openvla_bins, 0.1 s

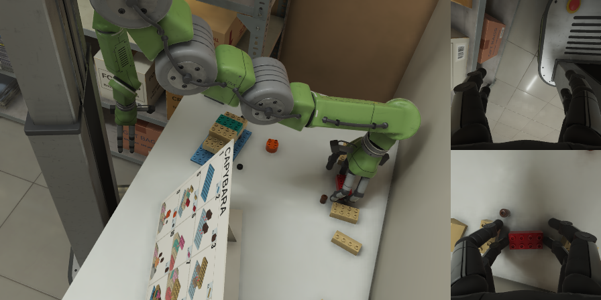R 277 79 1209, -32 57 76, 2 -79 61, 75, tips 18 -45 147, 18 45 147, -18 38 147, -18 -39 147. L -329 -66 1661, -15 51 85, 7 86 -50, 126, tips 18 74 147, 18 -74 147, -18 -74 147, -18 74 147. Base. Camera 1815, 6 -61 -79

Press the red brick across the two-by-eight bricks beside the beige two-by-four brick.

128 128 128 128 128 128 151 128 128 128 128 128 128 128 126 128 128 130 128 128 128 128 128 128 128 255 128 128 128 128 128 128 128 128 128 128 128 128 128 128 128
